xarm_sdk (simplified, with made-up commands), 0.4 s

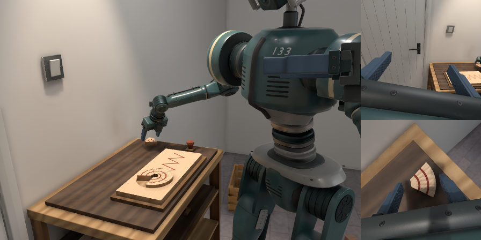R 161 -679 64, 5 -52 -86, -99 -10 0, 71. L 388 306 519, 55 -84 -7, -83 -52 -21, 110. Base. Camera 728 614 591, -47 -83 -31, -86 50 -3
right.set_servo_cartesian([160.8, -679.4, 63.8, -179.9, -31.2, -84.2])
right.set_gripper_position(549)
left.set_servo_cartesian([388.0, 306.1, 519.2, -108.1, -77.1, -129.2])
left.set_gripper_position(850)
base.move(0.0, 0.0, 0.0)

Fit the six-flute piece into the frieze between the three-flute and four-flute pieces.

right.set_servo_cartesian([162.0, -686.7, 46.6, -180.0, -31.2, -83.7])
right.set_gripper_position(553)
left.set_servo_cartesian([388.2, 306.0, 519.5, -108.1, -77.1, -129.2])
